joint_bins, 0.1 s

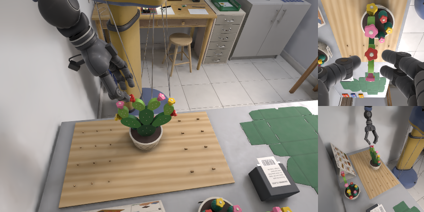R joints 136 45 93 122 68 12 -5, 212 -760 352, 40 16 -90, -35 94 1, 34, tips 0 -29 177, 15 27 178, -15 28 178. Torso joints 894. Base. Camera 411 -1126 740, -15 65 -75, 96 28 4

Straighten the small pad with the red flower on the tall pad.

128 128 129 128 128 128 128 57 128 128 128 128 128 128 128 128 128 128 128 128 128
